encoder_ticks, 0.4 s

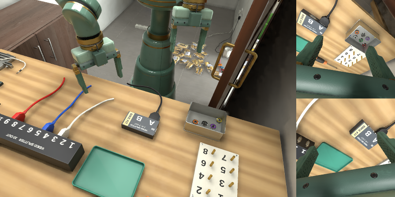R joints 37 47 -49 84 85 -86 28, 470 -331 180, 14 12 -98, -38 93 6, 110. L joints 41 -3 -57 85 63 -120 91, 438 -54 250, 26 -8 -96, 17 99 -3, 80. Torso joints 578. Camera 941 -330 607, -64 21 -74, 24 97 6
2467,2586,1488,2999,3014,1067,2370,110,2515,2017,1401,3011,2764,687,3079,80,578

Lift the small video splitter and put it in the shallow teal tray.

2441,2511,1498,2908,2963,1208,2110,110,2521,1989,1293,2918,2555,972,2951,80,577
